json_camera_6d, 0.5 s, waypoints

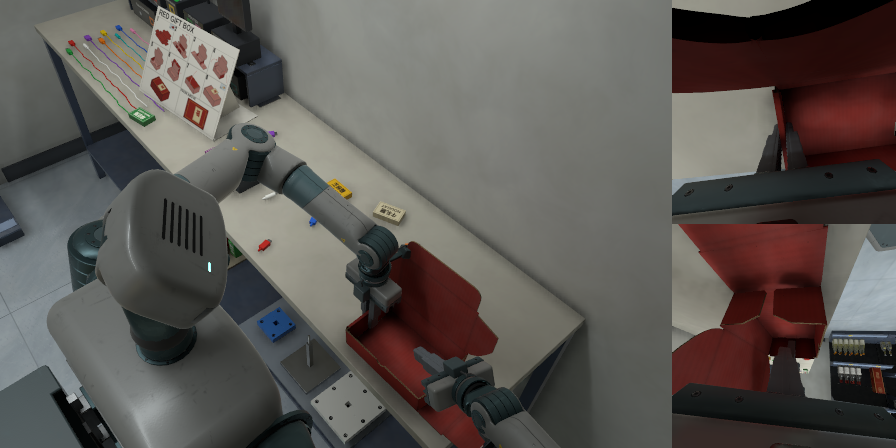R 178 275 1190, -36 -17 92, -91 28 -31, 0. L 80 225 1330, -1 69 73, 66 55 -51, 9. Base. Camera 1988, 1 -69 -73
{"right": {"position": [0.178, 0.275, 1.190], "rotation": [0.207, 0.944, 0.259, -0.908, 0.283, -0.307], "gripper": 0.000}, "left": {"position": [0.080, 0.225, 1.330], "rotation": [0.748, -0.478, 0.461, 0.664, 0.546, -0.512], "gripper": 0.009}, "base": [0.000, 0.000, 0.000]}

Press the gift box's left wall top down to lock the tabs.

{"right": {"position": [0.072, 0.234, 1.218], "rotation": [0.201, 0.945, 0.259, -0.911, 0.277, -0.305], "gripper": 0.000}, "left": {"position": [0.080, 0.226, 1.331], "rotation": [0.746, -0.480, 0.461, 0.666, 0.546, -0.508], "gripper": 0.005}, "base": [0.000, 0.000, 0.000]}
